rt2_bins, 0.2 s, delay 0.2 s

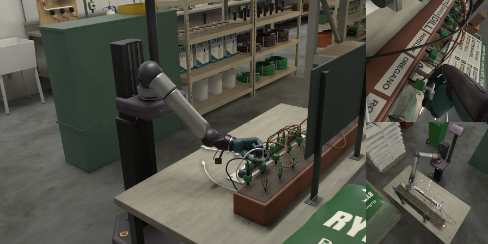R 763 -111 147, 92 -33 -20, 33 94 -2, 0, tips 15 37 106, 18 58 108, 7 45 62, -11 44 56, -22 42 50. Base. Camera 1399 -1239 845, -63 68 -38, 75 66 -6

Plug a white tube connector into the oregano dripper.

0 128 128 132 128 128 128 255 127 125 130 127 131 130 128 128 128 128 128 128 128 128 128 128 128 128
